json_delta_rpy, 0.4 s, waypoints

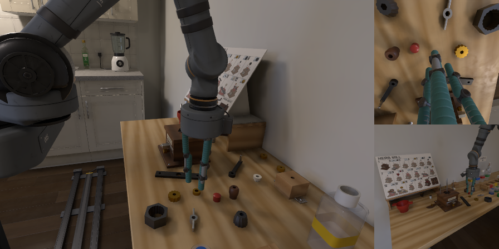R 490 -56 49, 0 1 -100, -87 -50 0, 34. Base. Camera 304 -489 381, 31 88 -36, 95 -31 4

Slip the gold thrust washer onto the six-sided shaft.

{"arm": {"position": {"x": -0.6, "y": -2.7, "z": -3.5}, "rotation": {"roll": 0.1, "pitch": 0.2, "yaw": 0.0}}}
